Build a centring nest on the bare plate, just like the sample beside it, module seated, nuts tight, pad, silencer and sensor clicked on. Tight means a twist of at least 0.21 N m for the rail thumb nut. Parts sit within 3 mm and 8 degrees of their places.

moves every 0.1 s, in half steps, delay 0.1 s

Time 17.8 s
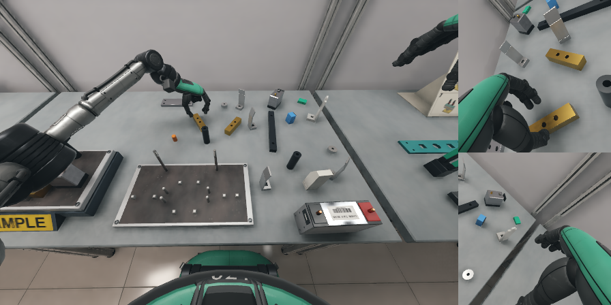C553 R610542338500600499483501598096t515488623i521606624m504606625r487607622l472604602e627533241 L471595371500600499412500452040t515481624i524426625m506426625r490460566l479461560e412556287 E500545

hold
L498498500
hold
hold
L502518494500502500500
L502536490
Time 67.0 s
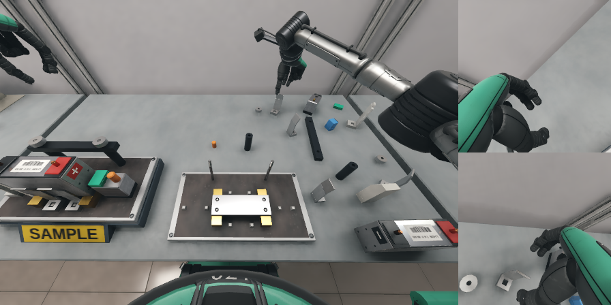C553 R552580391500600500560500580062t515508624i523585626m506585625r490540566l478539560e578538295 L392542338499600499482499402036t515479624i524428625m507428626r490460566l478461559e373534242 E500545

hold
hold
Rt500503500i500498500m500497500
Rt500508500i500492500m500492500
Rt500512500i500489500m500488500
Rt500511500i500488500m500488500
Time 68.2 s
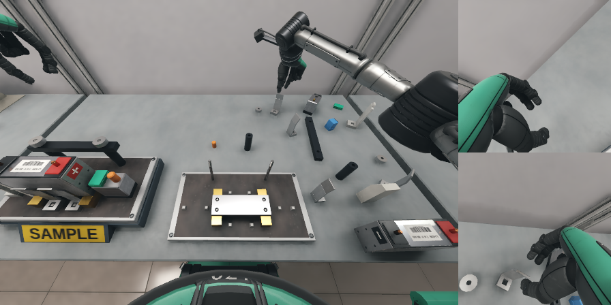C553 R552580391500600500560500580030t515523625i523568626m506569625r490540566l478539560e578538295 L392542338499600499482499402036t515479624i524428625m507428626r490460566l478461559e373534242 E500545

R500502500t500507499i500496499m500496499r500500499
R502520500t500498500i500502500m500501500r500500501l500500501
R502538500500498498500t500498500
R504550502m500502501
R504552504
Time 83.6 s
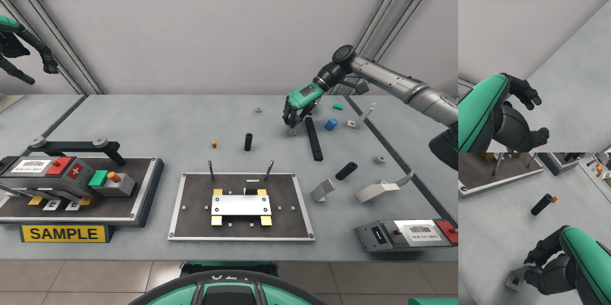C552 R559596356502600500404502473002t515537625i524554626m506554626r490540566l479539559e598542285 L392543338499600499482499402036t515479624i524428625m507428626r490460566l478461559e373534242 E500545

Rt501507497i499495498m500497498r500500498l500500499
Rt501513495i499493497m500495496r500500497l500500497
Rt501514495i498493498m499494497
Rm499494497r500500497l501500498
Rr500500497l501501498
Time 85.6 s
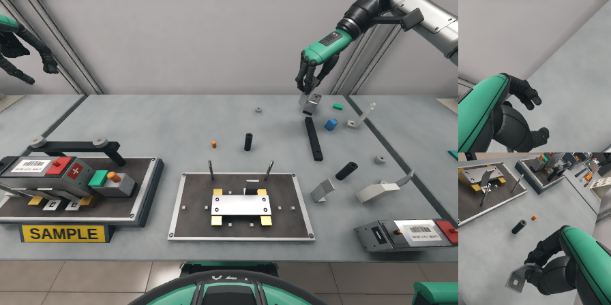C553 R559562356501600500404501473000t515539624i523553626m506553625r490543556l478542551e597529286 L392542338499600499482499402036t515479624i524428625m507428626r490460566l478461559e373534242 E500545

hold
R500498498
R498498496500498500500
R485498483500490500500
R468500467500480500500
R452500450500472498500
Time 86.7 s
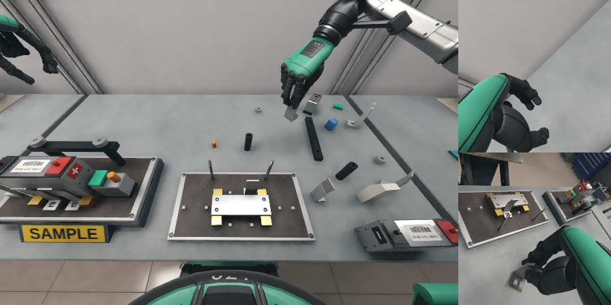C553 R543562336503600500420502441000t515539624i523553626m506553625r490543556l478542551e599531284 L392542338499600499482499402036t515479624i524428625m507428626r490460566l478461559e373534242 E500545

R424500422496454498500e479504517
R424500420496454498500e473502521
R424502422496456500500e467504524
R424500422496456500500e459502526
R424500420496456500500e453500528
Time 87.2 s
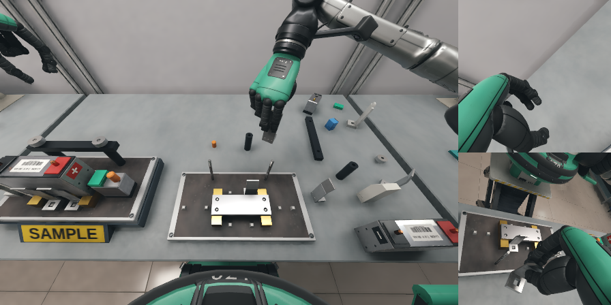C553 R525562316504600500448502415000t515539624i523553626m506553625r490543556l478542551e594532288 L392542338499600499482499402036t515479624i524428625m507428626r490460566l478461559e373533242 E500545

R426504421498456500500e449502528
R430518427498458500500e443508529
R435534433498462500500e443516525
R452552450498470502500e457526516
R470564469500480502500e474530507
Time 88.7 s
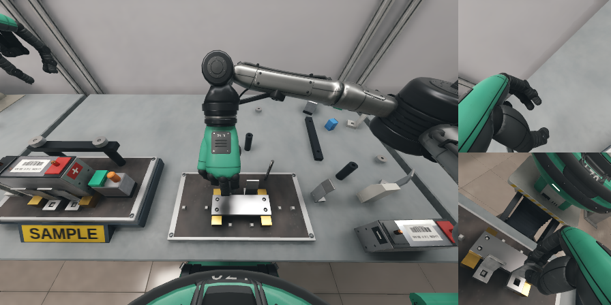C553 R500581289503600500498500400000t515539624i523553626m506553625r490543556l478542551e576540296 L392542338499600499482499402036t515479624i524428625m507428626r490460566l478461559e373534242 E500545

R500532500
R500532500
R500526500
R500520500
R500516500
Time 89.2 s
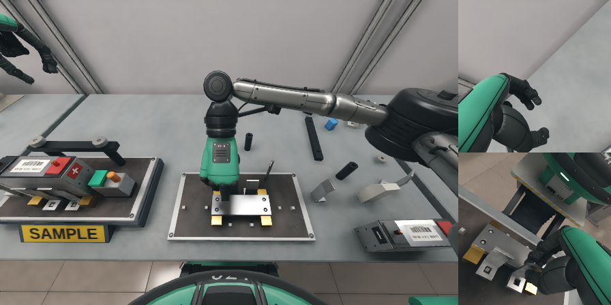C553 R500588289503600500497500400000t515539624i523553626m506553625r490543556l478542551e576544295 L392542338499600499482499402036t515479624i524428625m507428626r490460566l478461559e373534242 E500545

R500514500
hold
Rt502512496i499493497m500495498
hold
hold
Rt500506498i499496499m500498499
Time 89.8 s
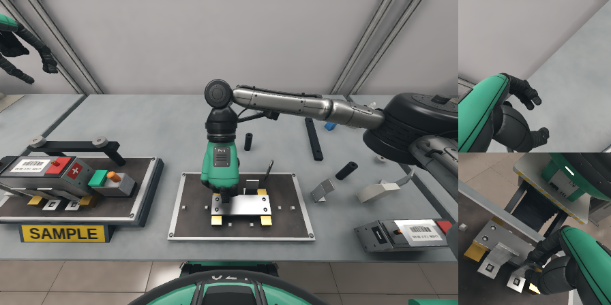C553 R500591289503600500497500400000t515539624i524553625m506554625r490543556l478542551e576545295 L392542338499600499482499402036t515479624i524428625m507428626r490460566l478461559e373534242 E500545

Rt499500500i499500500m499500500
Rt500499500i499501500m500501500
R500498500t500499500i500502500m500502500
R500496500t500498500i500502500m500502500
Rt500497500i500503500m500503500
R500492504t500492500i500510500m500509500r500498504l501498502
R502484508t500490500i500512500m500511500r500499503l500499503
R502470504r500498507l501498505e500480502
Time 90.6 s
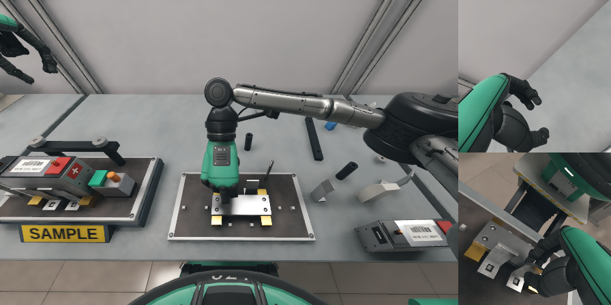C553 R500590289503600500497500400010t515534624i523558626m506559625r490543556l478542551e576545295 L392542338499600499482499402036t515479624i524428625m507428626r490460566l478461559e373534242 E500545

R500454500r500500504l500499504
R500438498r500500504
R500430498r500500502l500500502
R500438498r500500502
R500454500l500500502
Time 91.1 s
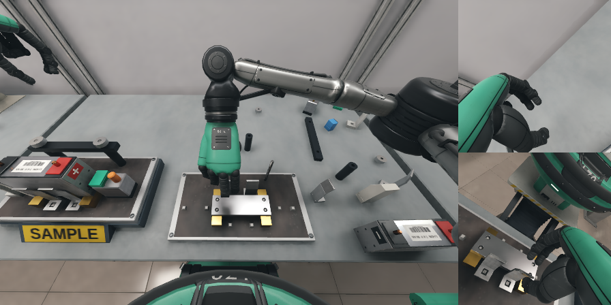C552 R500577290503600500497500400027t515526624i523568626m506567625r490541563l478540557e576539296 L392543338499600499482499402036t515479624i524428625m507428626r490460566l478461559e373534242 E500545

R500474500r500499501e498484502
Rr500499501l501500501e498490502
Rr500499501
Rl501499501
Rr500500501
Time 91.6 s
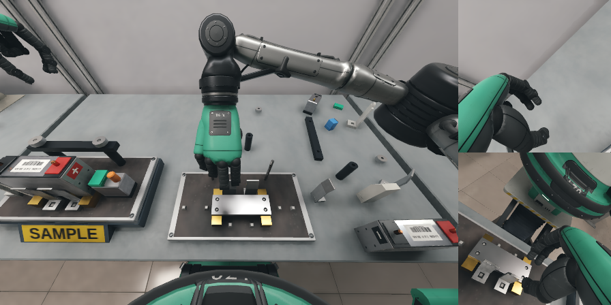C553 R500570290503600500497500400027t515526624i523568626m506567625r490540565l479540559e575535296 L392542338499600499482499402036t515479624i524428625m507428626r490460566l478461559e373534242 E500545

B496496500
B488488499
B480480499
B473474499
B467468499
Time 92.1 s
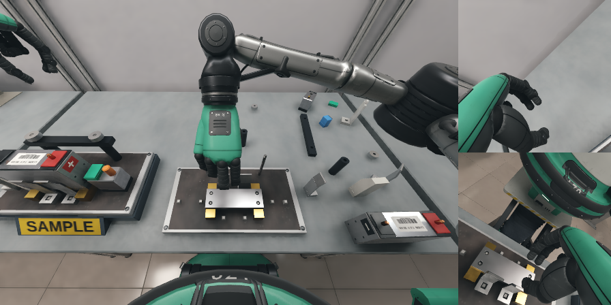C553 R501571290504600500497500400027t515526624i523568626m506567625r490540566l479539560e574535297 L392543338500600499482499402036t515479624i524428625m507428626r490460566l478461559e373534243 E500545

B463464499
B462463499
B463464498
B466466498
B470470499
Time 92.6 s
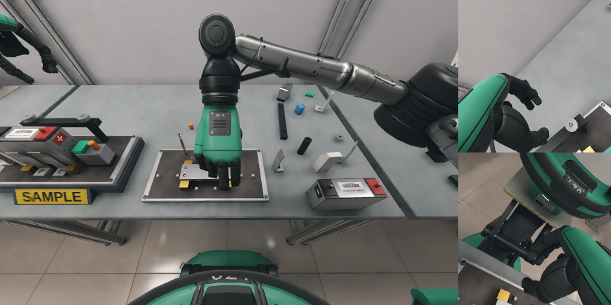C552 R500570290503600500497500400027t515526624i523568626m506567625r490540566l479539560e573536298 L392542338499600499482499402036t515479624i524428625m507428626r490460566l478461559e371534244 E500545

B475476499
B483484499
B491492500
hold
hold
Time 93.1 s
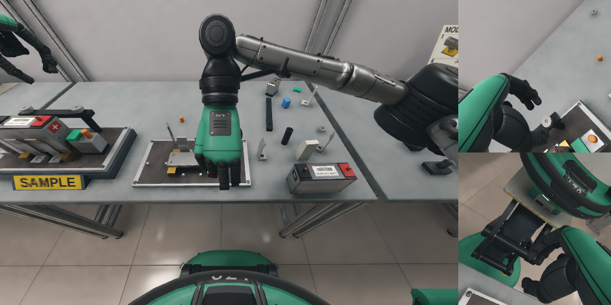C552 R500570290503600500497500400027t515526624i523568626m506567625r490540566l479539560e575536297 L392542338499600499482499402036t515479624i524428625m507428626r490460566l478461559e373534243 E500545

hold
hold
hold
hold
hold
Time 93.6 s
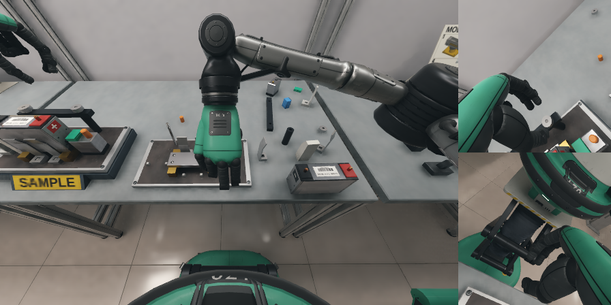C553 R500570290503600500497500400027t515526624i523568626m506567625r490540566l479539560e575536296 L392542338499600499482499402036t515479624i524428625m507428626r490460566l478461559e373534243 E500545

R507502512500512500500
R517504521500524500500
R528508531502536502500
R534510540502546502500
R536510546502552500500
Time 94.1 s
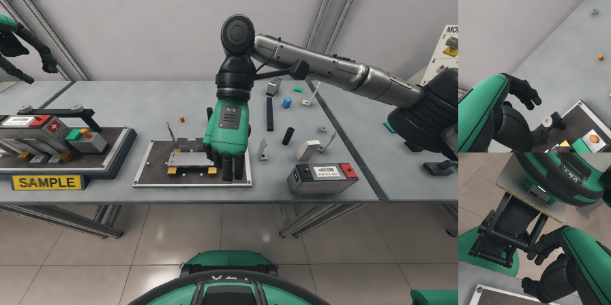C553 R504572295503600500476501403027t515526624i523568626m506567625r490540566l479539560e581536294 L392542338500600499482499402036t515479624i524428625m507428626r490460566l478461559e373534242 E500545

R536512548502556500500e557498469
R536512548502556502500
R538510550502556502500
R540512550502558500500
R540512550502558500500
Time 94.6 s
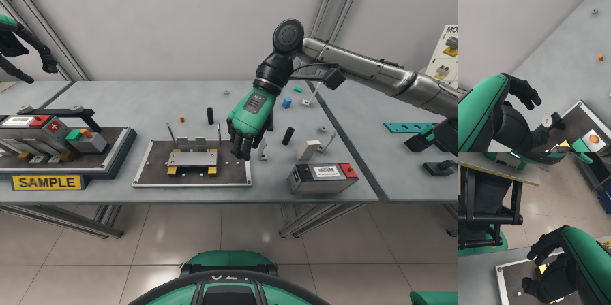C553 R514575309502600500430501428027t515526624i523568626m506567625r490540566l479539560e596537287 L392542338500600499482499402036t515479624i524428625m507428626r490460566l478461559e373534242 E500545

R538512548502556502500
R536512548504554502500e536496466
R534512544502550500500e533492468
R532508541502546500500
R526506531502536500500
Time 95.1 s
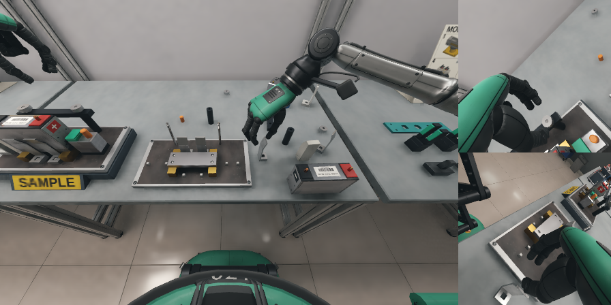C553 R524579323502600500404501471027t515526624i523568626m506567625r490540566l479539560e606537278 L392542338499600499482499402036t515479624i524428625m507428626r490460566l478461559e373534242 E500545

R517504521502526500500
R509504512502514500500
hold
hold
hold
R502518500500502500500
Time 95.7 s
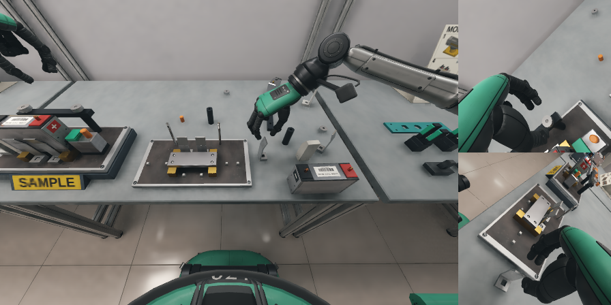C553 R527580327501600501401502487027t515526624i523568626m506567625r490540566l479539560e610537275 L392542338499600499482499402036t515479624i524428625m507428626r490460566l478461559e373534242 E500545

R504538498500504502500
R500550498500504502500
R496552500
R496548500
R496540500
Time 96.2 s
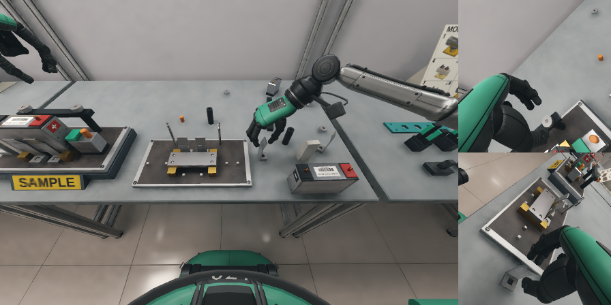C553 R526589327501600501401501490027t515526624i523568626m506567625r490540566l479539560e610541274 L392542338499600499482499402036t515479624i524428625m507428626r490460566l478461559e373534242 E500545

R498522500
R500508500
hold
hold
R500496498t500502500i500496500m500498500
R500496496502500498500t500505500i500494500m500495500
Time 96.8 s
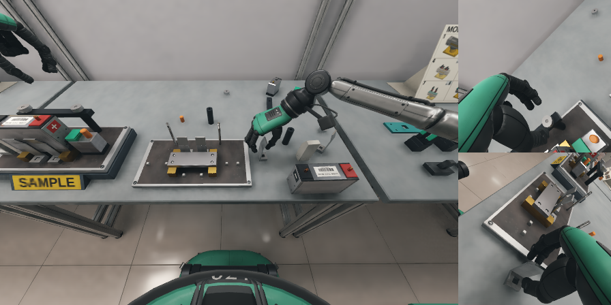C553 R526595327501600501401501490027t515526624i523568626m506567625r490540566l479539560e610544274 L392542338499600499482499402036t515479624i524428625m507428626r490460566l478461559e373534242 E500545

Ri500494500
Rt500504500i500494500m500495500
Rt500504500i500494500m500495500
Rt500504500i500494500m500495500
Rt500504500i500494499m500495500
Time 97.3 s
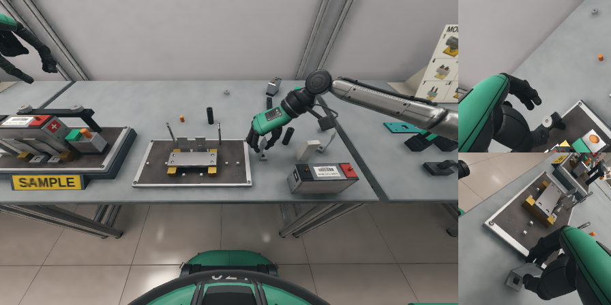C553 R526595327501600502401502490014t515531624i523559626m506561625r490540566l479539560e610543274 L392542338499600499482499402036t515479624i524428625m507428626r490460566l478461559e373534242 E500545

Rt500504500i500494499m500495500
Rt500504500i500495500m500495500
Rt500504500i500501500m500495500
Rt500501500i500499500m500498500
Rt500505498i499496498m500498498r500500499l500500499
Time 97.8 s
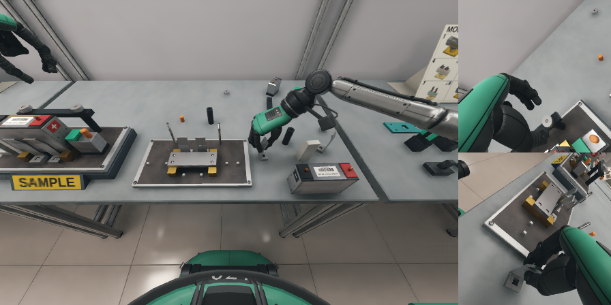C553 R526595327501600502401502490002t515536625i524553626m506554626r490540566l479539560e610543274 L392542338499600499482499402036t515479624i524428625m507428626r490460566l478461559e373534242 E500545

Rt501511496i499493498m500496497r500500497l500500498
Rt502514495i498493497m500494496l501500497
Rr500500497
Ri498493497r500500497l501501497
R500490500r500500497
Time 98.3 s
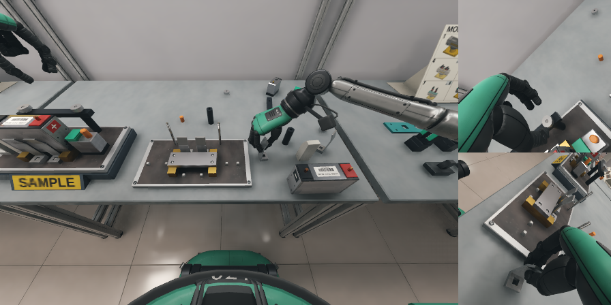C553 R526595327501600502401502490000t515538624i523552625m507553625r490540563l479539557e610543274 L392542338499600499482499402036t515479624i524428625m507428626r490460566l478461559e373534242 E500545

R500472500r500500497l500500498e502486500
R500460500r500500497l500500498e502478502
R500458498
R500468498r500501497l500501498
hold
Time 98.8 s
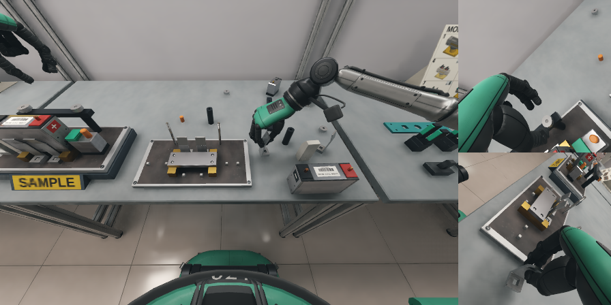C553 R526588327501600502401502490000t515538624i523552625m507553624r490540559l479540553e610540274 L392542338499600499482499402036t515479624i524428625m507428626r490460566l478461559e373534242 E500545

R500496500
Rr499501499l500501499
hold
R496498498500504500500
R490496496500510500500t501514495r500502499l500501499
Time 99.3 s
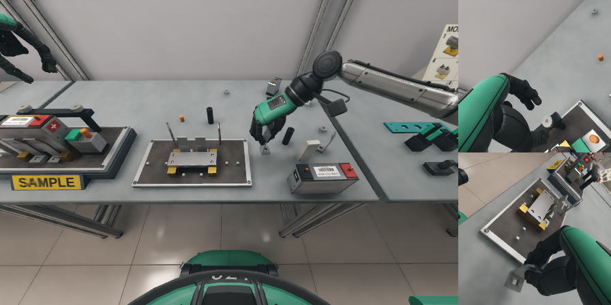C553 R526586327501600502400502490000t515538624i523552625m507553624r490542557l478541551e610539274 L392542338499600499482499402036t515479624i524428625m507428626r490460566l478461559e373534242 E500545

R482494495500518500500
R476492491500526500500
R469490489500530500500
R467490490500534500500
R465490490500536500500
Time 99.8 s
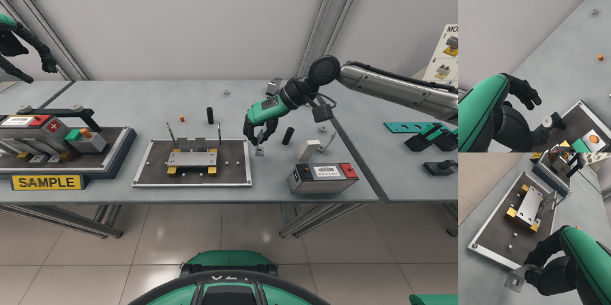C553 R520584325502600501401502512000t515538624i523552625m507553624r490543556l478542551e611538273 L392542338499600499482499402036t515479624i524428625m507428626r490460566l478461559e373534242 E500545

R463492488500536500500
R463490488500536500500
R465490488500536500500
R465490488500538500500e489484515
R465490490500538500500e485482519
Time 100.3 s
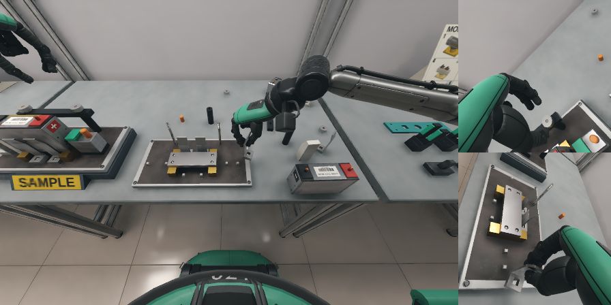C553 R510582321502600501410501545000t515538624i523552625m507553624r490543556l478542551e609536275 L392542338499600499482499402036t515479624i524428625m507428626r490460566l478461559e373534242 E500545

R463490490500536500500
R463490490500536500500
R463490488500538500500
R465490488500538500500
R465490488502536500500
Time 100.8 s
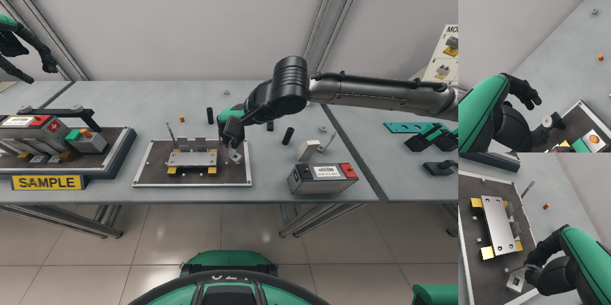C553 R502580318501600500429501570000t515538624i523552625m507553624r490543556l478542551e602533282 L392542338499600499482499402036t515479624i524428625m507428626r490460566l478461559e373534242 E500545

R465490490502536500500
R465490490500538500500
R463490490500538500500
R463490490500536500500
R465490490500536500500e435486531
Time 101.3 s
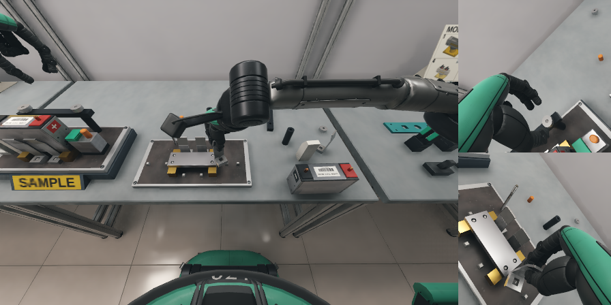C553 R491577314501600501460500592000t515538624i523552625m507553624r490543556l478542551e589531291 L392542338499600499482499402036t515479624i524428625m507428626r490460566l478461559e373534242 E500545

R465490490500536498500t503514495i499494498m499494498e431484529
R465492490500536498500e429488525
R465494490502534500500e429492519
R468500492500532500500
R474508493500526500500
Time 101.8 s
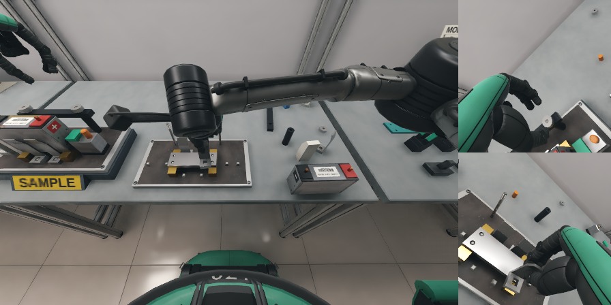C553 R482576312500600501493499600000t516538624i524552626m506553625r490543556l478542551e571529297 L392542338499600499482499402036t515479624i524428625m507428626r490460566l478461559e373534242 E500545

R482518497500518500500
R490518500498510500500
R496510500
hold
hold
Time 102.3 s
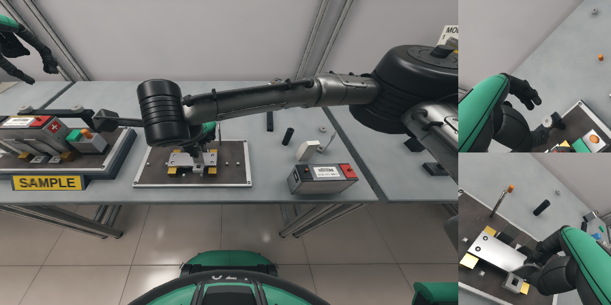C553 R478580311500600499505501600000t516538624i524552626m506553625r490543556l478542551e562531299 L392543338499600499482499402036t515479624i524428625m507428626r490460566l478461559e373534242 E500545

R500498496506496500500
R500502496510492500500
R502514498
R502526500
R500532500500498500500
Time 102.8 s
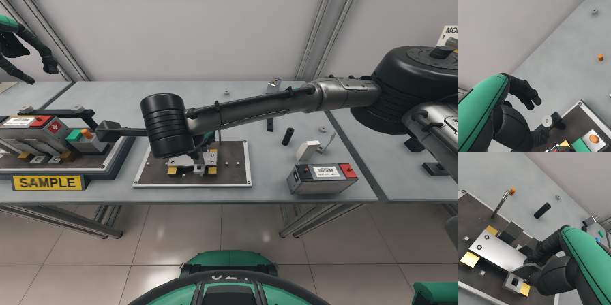C552 R478582311500600504501496600000t516538624i524552626m506553625r490543556l478542551e563531299 L392543338499600499482499402036t515479624i524428625m507428626r490460566l478461559e373534242 E500545

R500532500
R502526498e498506500
R502520498
R500516500
R500514500t501513495
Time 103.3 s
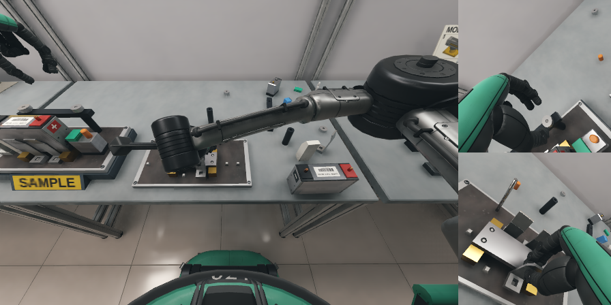C553 R478589310500600504500496600000t516538624i524552626m506553625r490543556l478542551e563534299 L392542338499600499482499402036t515479624i524428625m507428626r490460566l478461559e373534242 E500545

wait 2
Rt501510497i499495498m500496498
Rt500503499i500498499m500499499
Rt500499500i500501500m500501500
R500498500t500499500i500502500m500501500
R500496500t500499500i500502500m500502500
R500496498t500498500i500503500m500503500
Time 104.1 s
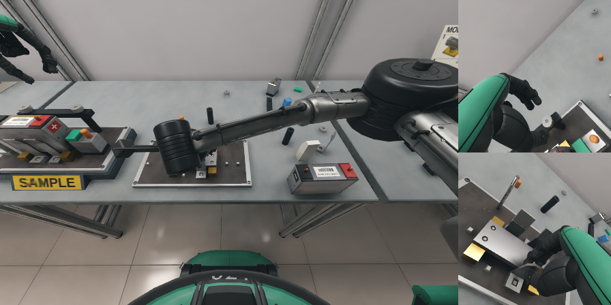C553 R478590310500600504500496600003t515536624i524554626m506554625r490543556l478542551e563535299 L392542338499600499482499402036t515479624i524428625m507428626r490460566l478461559e373534242 E500545

R500492496t500494500i500507500m500507500r500499501l500499501
R500484492t500489500i499513500m500512500r500499502
R500470494t500491500m500511500r500498506l501498505
R502454496t500496500r500499504l501499503
R508434500t500499500r500499507l501499506
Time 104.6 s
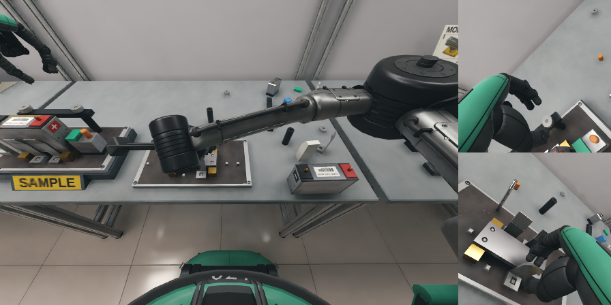C553 R478586309500600504500496600024t515527624i524566625m506566625r490542558l478541553e562533299 L392542338499600499482499402036t515479624i524428625m507428626r490460566l478461559e373534242 E500545

R522422503500496500500r500499505e524460493
R555440509500488498500r500499503l500499504e567470485
R585466516498480500500r500500502e607490469
R601490519496478500500r500500501e626506454
R605502519498478500500e625508438
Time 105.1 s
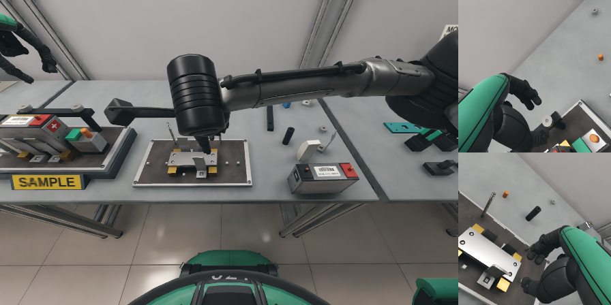C553 R489571312500600504492496600028t515526624i523568625m506568625r490540565l478539559e577526296 L392542338500600499482499402036t515479624i524428625m507428626r490460566l478461559e374534242 E500545

R605510517498478500500e620514424
R605510517498476500500e612516411
R603510519498476500500e599514403
R603508519500478500500
R605508519500478500500
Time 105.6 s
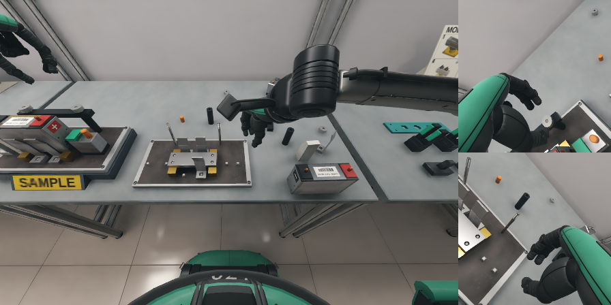C553 R517573319500600502470498595028t515526624i523568625m506568625r490540566l478539559e609530276 L392542338500600499482499402036t515479624i524428625m507428626r490460566l478461559e373534242 E500545

R605508519498478500500
R605508521498478500500
R605510521500476500500
R605508521500476500500
R605508521500478500500
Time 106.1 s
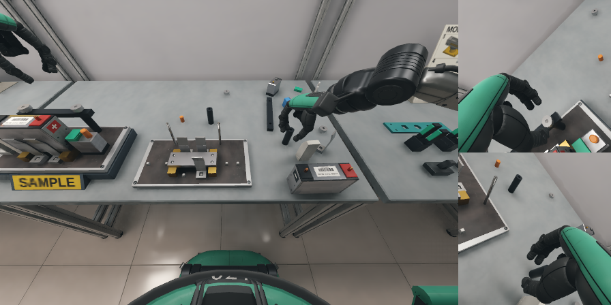C553 R546576325501600501451499587028t515526624i523568625m506568625r490540566l478539559e625533250 L392542338500600499482499402036t515479624i524428625m507428626r490460566l478461559e373534242 E500545

R603508521500478500500
R603510519498478500500
R595508517500478498500
R585506516500480498500
R565504513500486498500
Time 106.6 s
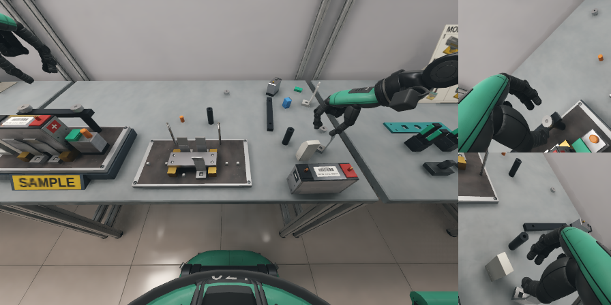C553 R574578332501600500434500575028t515526624i523568626m506568625r490540566l478539559e628533239 L392542338499600499482499402036t515479624i524428625m507428626r490460566l478461559e373534242 E500545

R547504510500490500500
R524502505500494500500
hold
hold
hold
